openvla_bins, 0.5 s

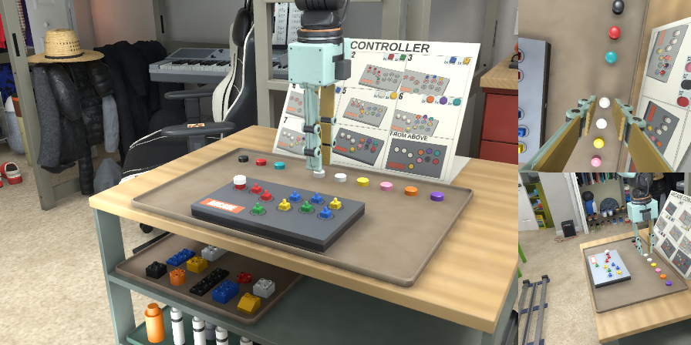R 128 -34 1093, 4 93 36, 56 -32 77, 35. Camera 418, -4 -93 -36

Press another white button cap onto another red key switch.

129 141 133 128 128 128 51
